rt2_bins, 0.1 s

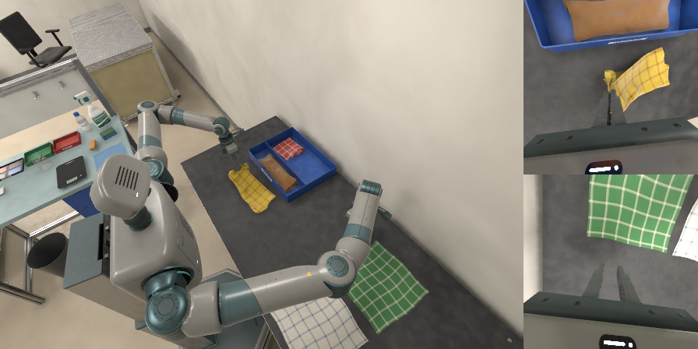R 741 -86 95, -6 -2 -100, -97 -25 7, 30. L 389 465 98, 4 -21 -98, 17 -96 22, 3. Base. Camera 320 -497 1150, 12 63 -77, 93 -35 -13

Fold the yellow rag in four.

0 128 128 128 128 128 128 196 127 131 126 127 129 128 255 128 128 128
